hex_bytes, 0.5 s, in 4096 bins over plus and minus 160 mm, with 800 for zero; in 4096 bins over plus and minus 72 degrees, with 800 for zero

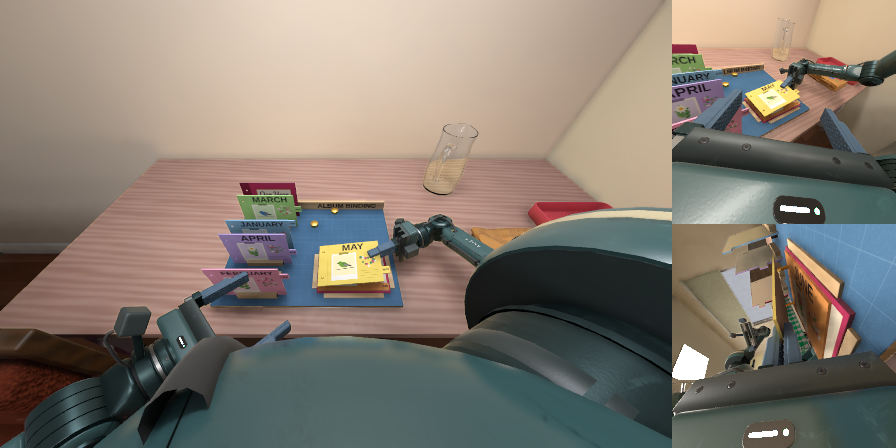R 99 496 357, -93 14 -34, 14 99 1, 3. L -122 348 156, 68 20 70, 72 -1 -70, 110. Base. Head -27 46. Camera 1331, 0 72 69, 100 0 0

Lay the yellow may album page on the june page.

80A7D67FA800800800FF6800800800800800800000800800800800800
